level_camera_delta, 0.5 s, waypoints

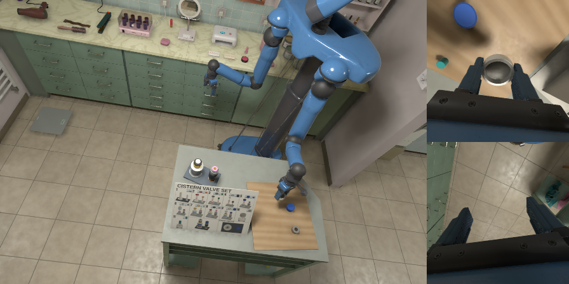R 172 1390 1373, 0 100 0, 50 0 -87, 94. L 566 1314 556, -6 98 -20, -85 -15 -50, 49. Base. Camera 2287, 12 83 55, 99 -15 0

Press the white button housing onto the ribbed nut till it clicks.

R500500500 L327458580495504517490 B500500500
